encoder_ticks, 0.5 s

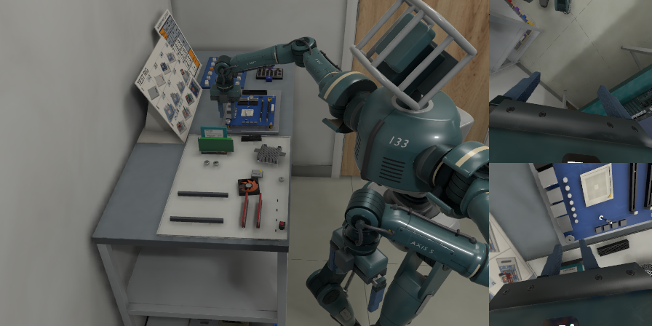R joints 77 108 -94 72 -82 76 92, 196 -723 929, 0 -1 -100, -78 63 0, 34. L joints 105 58 -84 109 104 -105 53, 413 262 1115, 0 0 -100, 0 100 0, 110. Torso joints 415. Base. Camera 880 701 1916, -37 -70 -62, -87 49 -4
2927,3274,982,2867,1119,2915,3095,34,3244,2707,1094,3285,3232,851,2652,110,415,0,0,2048

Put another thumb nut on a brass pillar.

2933,3310,1043,3086,1072,2960,3282,34,3246,2707,1095,3284,3234,849,2652,110,414,0,0,2048
